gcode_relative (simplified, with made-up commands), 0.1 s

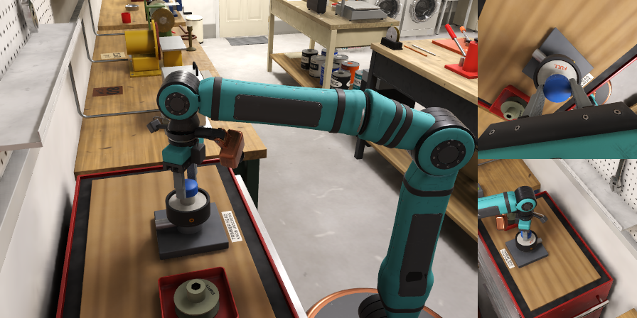R 504 -324 148, 0 0 -100, -83 -56 0, 47. Camera 865 382 687, -50 -70 -51, -81 58 1

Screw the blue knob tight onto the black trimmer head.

G91 G1 X0.0 Y0.0 Z0.0 A-0.1 B0.0 C-11.4 S37.2
